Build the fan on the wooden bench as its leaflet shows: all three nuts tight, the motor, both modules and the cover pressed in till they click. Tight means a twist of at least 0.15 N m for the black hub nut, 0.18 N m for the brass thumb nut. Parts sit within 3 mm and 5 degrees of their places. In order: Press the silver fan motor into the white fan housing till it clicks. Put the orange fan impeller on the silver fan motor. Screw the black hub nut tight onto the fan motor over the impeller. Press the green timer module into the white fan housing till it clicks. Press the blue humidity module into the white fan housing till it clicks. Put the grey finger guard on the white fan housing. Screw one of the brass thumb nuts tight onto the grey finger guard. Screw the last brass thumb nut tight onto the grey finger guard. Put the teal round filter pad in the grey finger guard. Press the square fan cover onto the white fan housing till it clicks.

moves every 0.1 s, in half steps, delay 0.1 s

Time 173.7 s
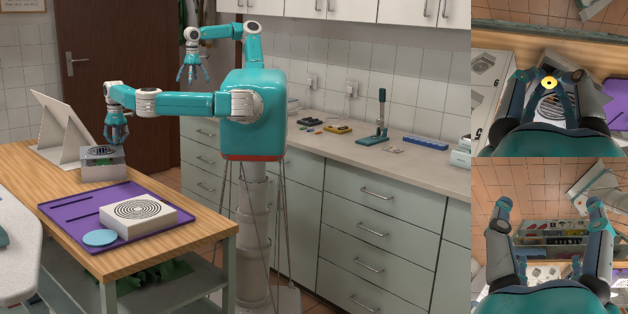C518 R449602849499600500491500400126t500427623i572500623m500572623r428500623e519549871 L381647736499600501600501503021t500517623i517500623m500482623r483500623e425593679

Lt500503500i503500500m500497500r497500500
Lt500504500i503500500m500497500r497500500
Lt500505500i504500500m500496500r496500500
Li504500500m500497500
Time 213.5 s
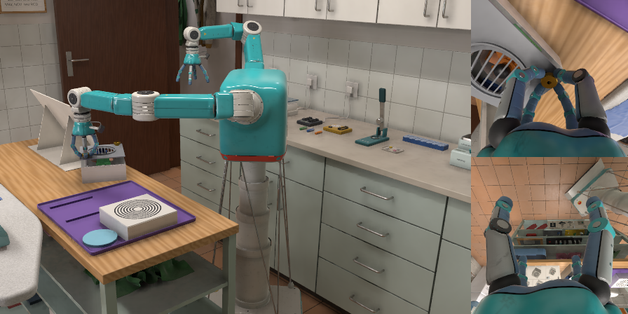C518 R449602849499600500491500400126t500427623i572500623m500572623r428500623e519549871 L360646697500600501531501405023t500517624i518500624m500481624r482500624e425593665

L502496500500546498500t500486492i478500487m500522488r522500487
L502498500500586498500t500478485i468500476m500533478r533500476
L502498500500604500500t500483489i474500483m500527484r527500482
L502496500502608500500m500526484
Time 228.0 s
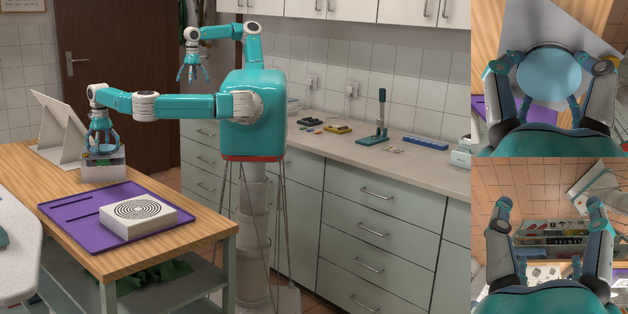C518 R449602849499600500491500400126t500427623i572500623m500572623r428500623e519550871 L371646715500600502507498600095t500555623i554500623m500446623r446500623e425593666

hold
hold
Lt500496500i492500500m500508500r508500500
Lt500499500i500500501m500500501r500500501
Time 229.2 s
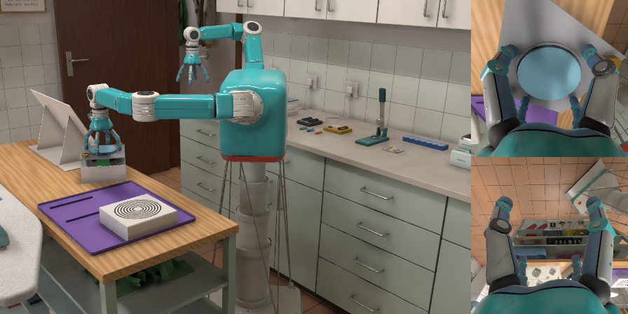C518 R449602849499600500491500400126t500427623i572500623m500572623r428500623e519550871 L372646715500600502507498600118t500566623i565500623m500435623r435500623e425593666

Li501500500
hold
hold
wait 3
L502500500
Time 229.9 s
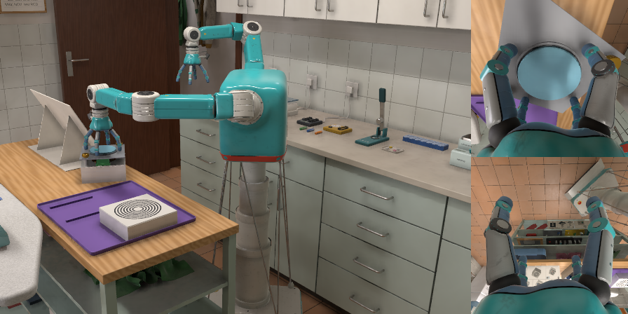C518 R449602849499600500491500400126t500427623i572500623m500572623r428500623e519550871 L372646715500600502507498600118t500566623i566500623m500435623r434500623e425593666

L500504500
L500504500
hold
L502498500
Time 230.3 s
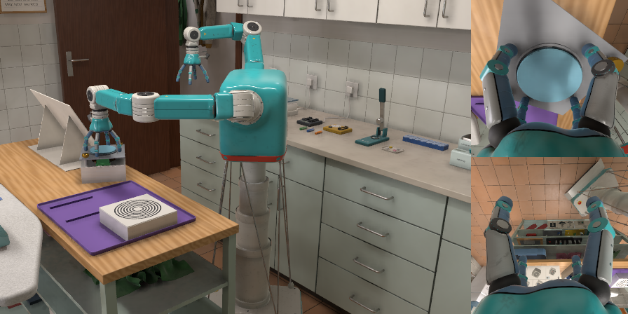C518 R449602849499600500491500400126t500427623i572500623m500572623r428500623e519550871 L371647715500600502507498600118t500566623i566500623m500435623r434500623e425594666

Lt500494500i495500500m500505500r504500500
hold
Lm500505500r504500500
Lt500498500i495500500m500505500r505500500
Li495500500m500505500
Lt500498500i495500500m500506500r505500500
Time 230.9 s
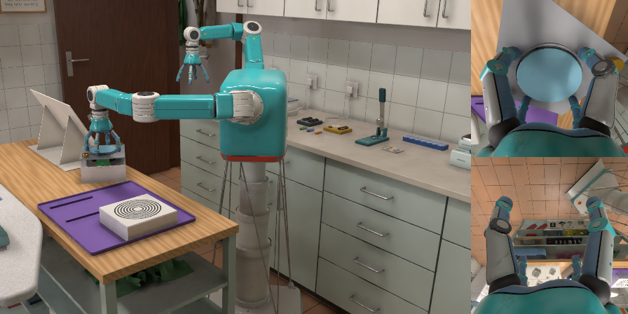C518 R449602849499600500491500400126t500427623i572500623m500572623r428500623e519550871 L371647715500600501507499600105t500559623i559500623m500441623r441500623e425594666

Lt500498500i500500501m500506500r505500500
L502500500t500502500i501500500m500501500r505500500
Lt500501500i497500500m500503501r502500500
L500502500t500496501i491500501m500509501r507500501
L502502500500498500500t500493501i488500501m500512501r510500501
L508502497500494502500
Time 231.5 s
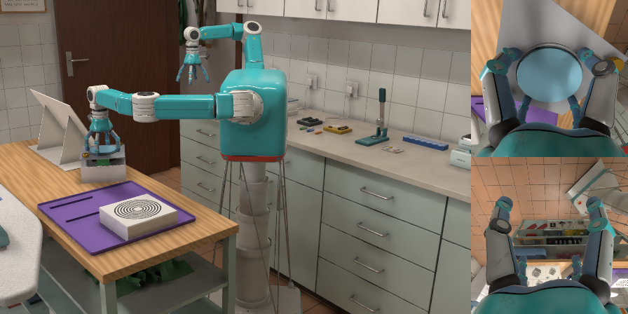C518 R449602849499600500491500400126t500427623i572500623m500572623r428500623e519550871 L371647715500600501507499600103t500559624i559500623m500442623r442500623e425594666

L514504495500488500500
L520504494500484500500
L523504492500480500500i489500501
L527504490502474500500
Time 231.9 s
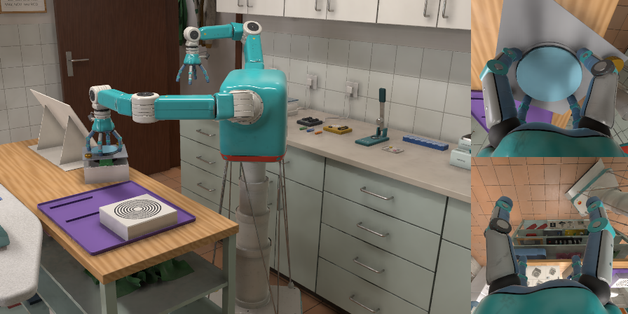C518 R449602849499600500491500400126t500427623i572500623m500572623r428500623e519550871 L375647714499600501496499600102t500559624i559500623m500443623r443500623e425594662

L529504490502472500500
L533504489500470500500
L533504489500470498500
L531506490500472498500
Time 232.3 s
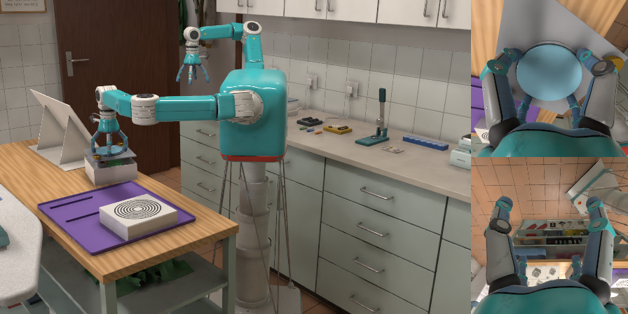C518 R449602849499600500491500400126t500427623i572500623m500572623r428500623e519550871 L380647712498600502475498597099t500559624i558500623m500446623r447500623e426594655

L525508490500478498500
L517508493500486496500t500494500i488500501m500509500r505500500
L512506495500492496500t500495501i490500502m500506501r503500501
L508504497t500500501i497500501m500498501r496500501
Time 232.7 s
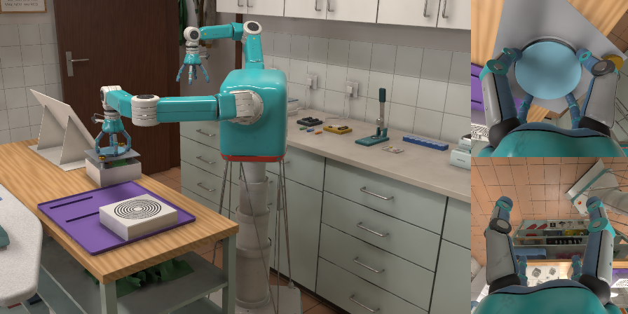C518 R449602849499600500491500400126t500427623i572500623m500572623r428500623e519550871 L384647711497600502464497593097t500558624i559500623m500448623r449500624e427593652

L506502498t500506500i504500501m500489501r488500500
Lt500508499i507500500m500487499r486500499
Lt500507499i506500500m500490499
Lt500503499i505500500
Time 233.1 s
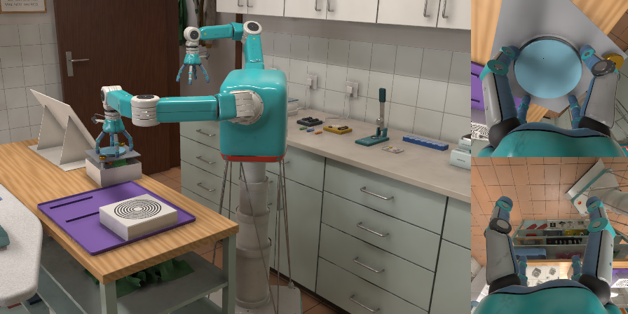C518 R449602849499600500491500400126t500427623i572500623m500572623r428500623e519550871 L384647711498600502463498593116t500566623i565500623m500436623r436500624e427594652

Li503500500
Lt500499500i501500500
L502496500i499500500
L502490500i498500500
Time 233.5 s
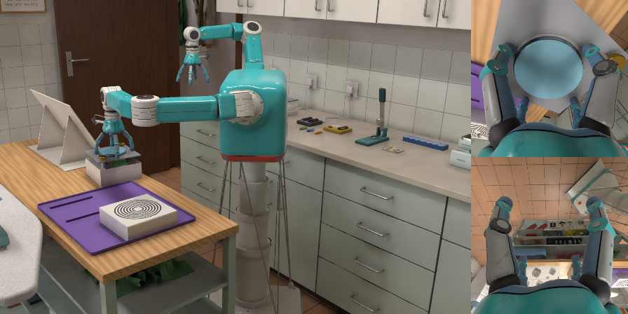C518 R449602849499600500491500400126t500427623i572500623m500572623r428500623e519550871 L384647711499600501463498593118t500566623i568500623m500435623r435500623e427594652

L502482500
L502476500i498500500
L502472500
L500468500
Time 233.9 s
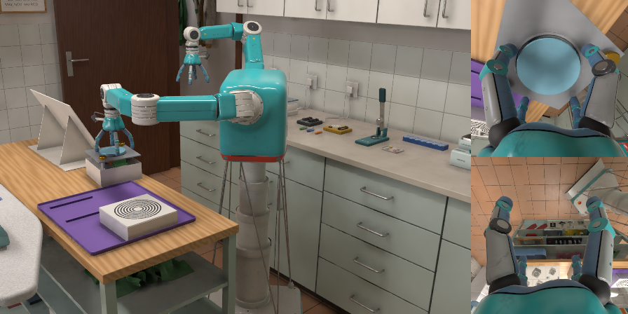C518 R449602849499600500491500400126t500427623i572500623m500572623r428500623e519550871 L384643711499600502463498593118t500566623i565500623m500435623r435500623e427592652

L500464500
L502462500
L502466500
L502476500
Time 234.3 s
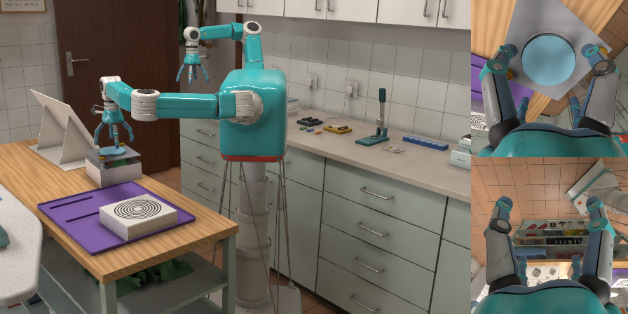C518 R449602849499600500491500400126t500427623i572500623m500572623r428500623e519550871 L384636711499600502463498593118t500566623i565500623m500435623r435500623e427588652

L500486500
hold
hold
hold
B500500502
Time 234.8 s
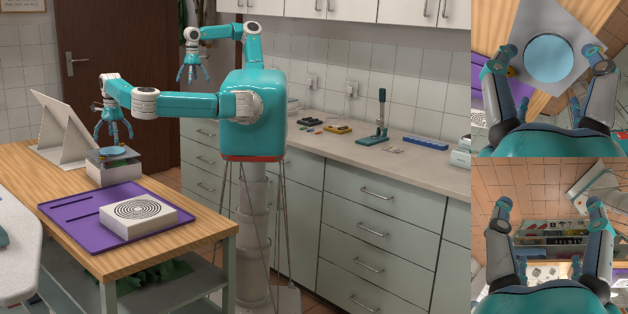C518 R449602849499600500491500400126t500427623i572500623m500572623r428500623e519550871 L384635711499600502463498593118t500566623i565500623m500435623r435500623e427587652

B501500509
B502500519
B502501530
L504496498 B503502539
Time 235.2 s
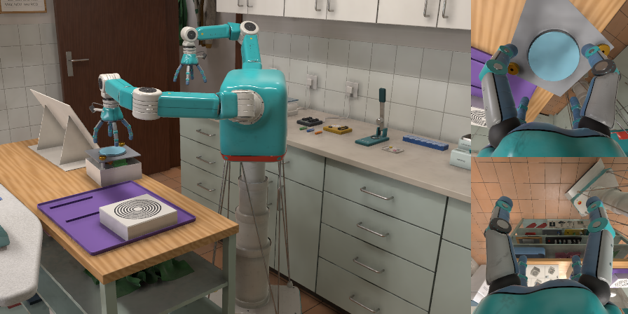C518 R443602846499600500496499400126t500427623i572500623m500572623r428500623e511550871 L385635705499600502459498591118t500566623i565500623m500435623r435500623e431587649

R500498498 B504503546
B505504553
L500498498 B506505559
B507507562
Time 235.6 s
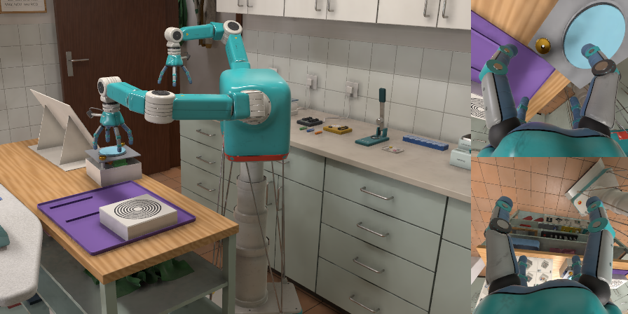C518 R426602835499600499510500401126t500427623i572500623m500572623r428500623e494549870 L389635687499600501446498584118t500566623i565500623m500435623r435500623e440587639

L500498498 B507510564
R500496498 B507512564
B506514565
B506517564
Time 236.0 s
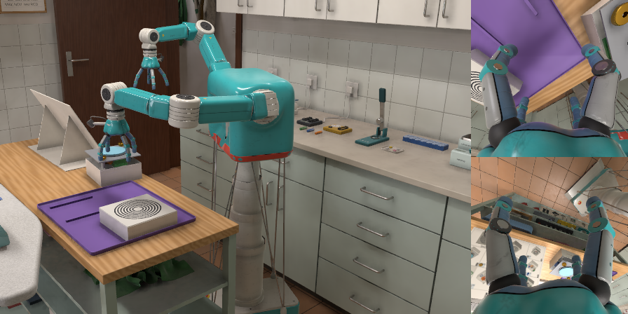C518 R399602809500600500536500407126t500427623i572500623m500572623r428500623e452549859 L402635657498600501426498567118t500566623i565500623m500435623r435500623e466587623

B506520564
R500498498 B505522560
B505525555
B504527550
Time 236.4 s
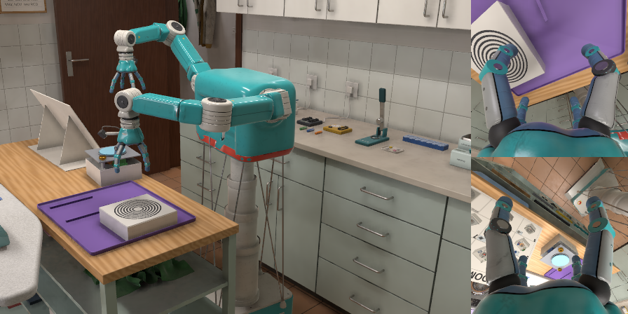C518 R381602779500600499557500418126t500427623i572500623m500572623r428500623e420549841 L420635632498600501412498547118t500566623i565500623m500435623r434500623e491587615

B503530544
B503532540
B502535532
B501537524
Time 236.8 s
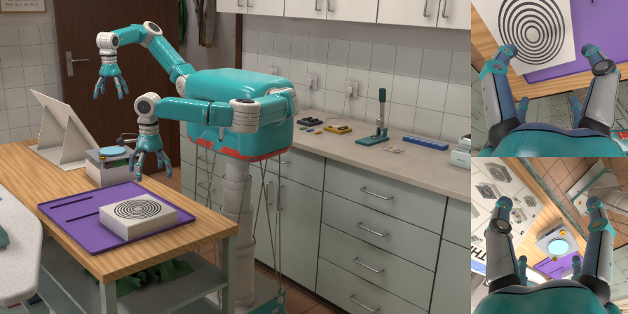C518 R372602756500600500571500429126t500427623i572500623m500572623r428500623e400549824 L436635618498600500405498532118t500566623i565500623m500435623r434500623e509587613

R502496506 B501538522
B501539520
L502496502 B501540515
B501541513
